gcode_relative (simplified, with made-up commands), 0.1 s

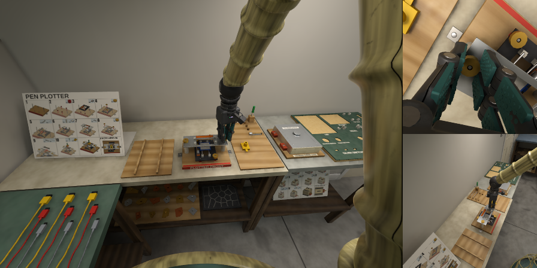R 662 -136 108, 0 0 -100, -34 94 0, 20. Base. Head -3 39. Camera 136 -5 549, 78 -4 -63, -5 -100 0

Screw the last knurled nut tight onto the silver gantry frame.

G91 G1 X0.0 Y0.0 Z0.0 A0.0 B0.0 C0.0 S29.8
